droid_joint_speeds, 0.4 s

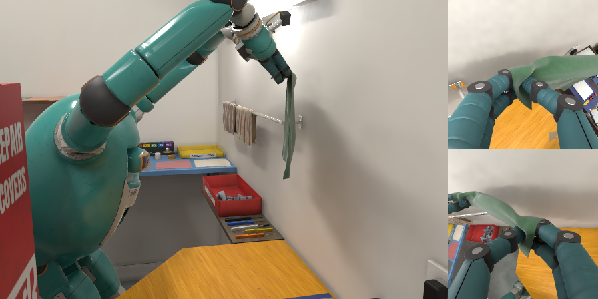R joints 112 92 -47 79 -55 81 -76, 558 -310 1268, 49 62 -61, 38 -78 -50, 0, tips 0 -5 146, 12 4 147, -12 4 147. L joints 150 43 -84 79 -84 63 -31, 584 -96 1265, 64 -41 -65, -37 -91 20, 0, tips 0 7 147, 12 -3 148, -12 -3 148. Torso joints 414. Base. Camera 450 -1302 1276, -2 98 -18, 100 2 0

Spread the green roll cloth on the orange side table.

[-0.17, 0.17, -0.10, 0.37, -0.23, -0.26, 0.39, 1.00, 0.000, 0.000, 0.000, 0.000, 0.000, 0.000, 0.000, 0.000, 0.000, -0.08, -0.12, -0.14, -0.01, -0.06, -0.08, 0.11, 1.00, 0.000, 0.000, 0.000, 0.000, 0.000, 0.000, 0.000, 0.000, 0.000, -0.001, 0.000, 0.000, 0.000]
